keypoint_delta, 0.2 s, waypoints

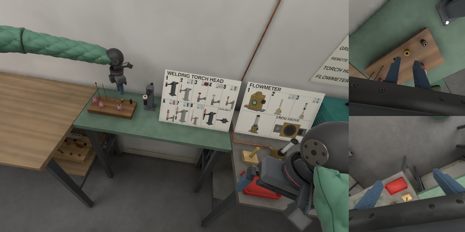R 255 392 122, 0 100 0, -92 0 38, 110. L -255 635 760, 0 100 0, 58 0 -81, 28. Base. Camera 1604, 7 73 68, 100 -10 0

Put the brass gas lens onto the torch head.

R500500500499500499499500499 L500530500500500500500500500 B500500500
